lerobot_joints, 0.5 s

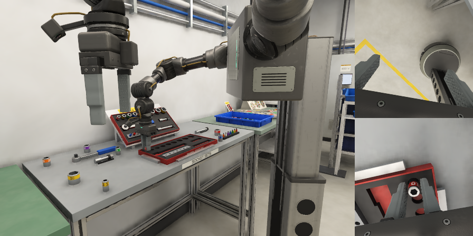R joints 82 20 -112 88 -65 -7 106, 518 -167 919, 0 0 -100, 80 -61 0, 23. L joints 143 63 -137 117 -82 20 136, 411 469 1202, 0 0 -100, 0 -100 0, 110. Torso joints 882. Base. Camera 266 826 1255, 9 -98 -18, -100 -9 -2
{"right_j1.pos": 82.0, "right_j2.pos": 19.6, "right_j3.pos": -111.7, "right_j4.pos": 88.4, "right_j5.pos": -65.4, "right_j6.pos": -7.1, "right_j7.pos": 106.0, "right_grip.pos": 21, "left_j1.pos": 142.5, "left_j2.pos": 63.1, "left_j3.pos": -137.4, "left_j4.pos": 116.9, "left_j5.pos": -81.8, "left_j6.pos": 19.6, "left_j7.pos": 135.9, "left_grip.pos": 100, "t1.pos": 881.7, "forward.pos": 0.0, "left.pos": 0.0, "turn_left.pos": 0.0}

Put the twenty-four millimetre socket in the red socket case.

{"right_j1.pos": 83.8, "right_j2.pos": 20.5, "right_j3.pos": -110.6, "right_j4.pos": 91.0, "right_j5.pos": -67.2, "right_j6.pos": -6.5, "right_j7.pos": 107.6, "right_grip.pos": 24, "left_j1.pos": 142.6, "left_j2.pos": 63.1, "left_j3.pos": -137.4, "left_j4.pos": 117.0, "left_j5.pos": -81.9, "left_j6.pos": 19.6, "left_j7.pos": 135.9, "left_grip.pos": 100, "t1.pos": 881.8, "forward.pos": 0.0, "left.pos": 0.0, "turn_left.pos": 0.0}
